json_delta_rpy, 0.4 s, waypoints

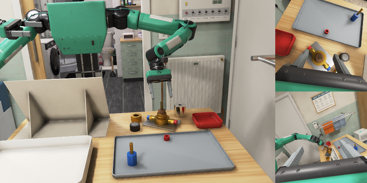R 559 -123 473, 13 99 -7, 96 -14 -23, 110. L 582 407 146, 56 5 -83, 9 -100 0, 74. Base. Camera 1676 222 551, -94 6 -32, 8 100 -4

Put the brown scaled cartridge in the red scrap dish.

{"right": {"position": {"x": 0.0, "y": -0.5, "z": -0.1}, "rotation": {"roll": 0.1, "pitch": -0.1, "yaw": 0.0}}, "left": {"position": {"x": 1.3, "y": -1.4, "z": -41.9}, "rotation": {"roll": 0.0, "pitch": -0.1, "yaw": 0.2}, "grip": 0.33}}
